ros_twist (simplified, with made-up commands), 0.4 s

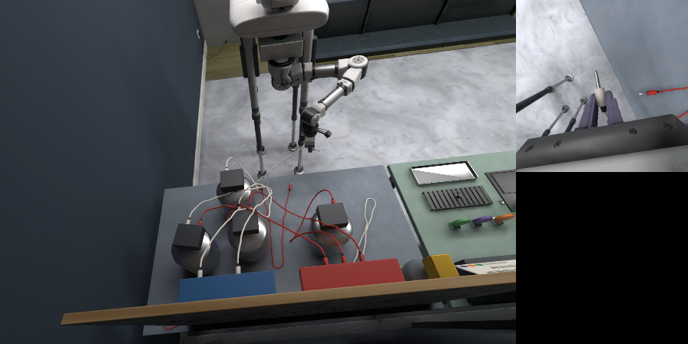R 553 105 902, 3 9 -100, 97 -26 1, 15. Base. Camera 1307 -138 1910, -54 -3 -84, 8 99 -9

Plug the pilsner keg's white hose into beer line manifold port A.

twist: {linear: {x: -0.011, y: 0.021, z: 0.007}, angular: {x: -0.01, y: 0.02, z: 0.02}}
gripper: {position: 0.000}
cmd_vel: {linear: {x: 0.000, y: 0.000}, angular: {z: 0.000}}
